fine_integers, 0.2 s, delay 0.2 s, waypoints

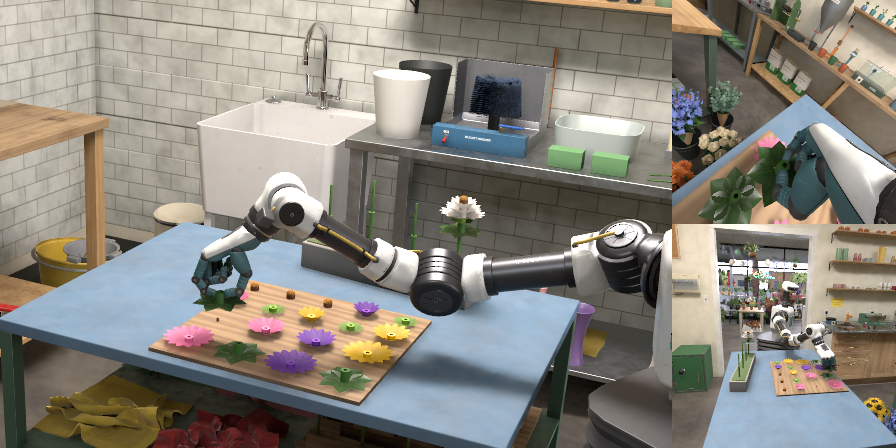R 546 -666 994, 11 12 -99, 74 -67 0, 3, tips 18 33 106, 19 59 108, 6 44 66, -10 41 59, -21 41 54. Base. Camera 1391 764 1702, -58 -75 -32, -80 59 6
54646,-66562,99450,-28014,-12478,-2368,295,1769,3312,10585,1854,5851,10808,636,4362,6626,-956,4120,5924,-2140,4054,5382,0,0,0

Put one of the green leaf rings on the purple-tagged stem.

54646,-66562,100950,-28044,-12354,-2400,98,1837,3486,10462,1946,5436,10570,633,4363,6670,-969,4046,5981,-2099,4002,5413,-38,2,-9
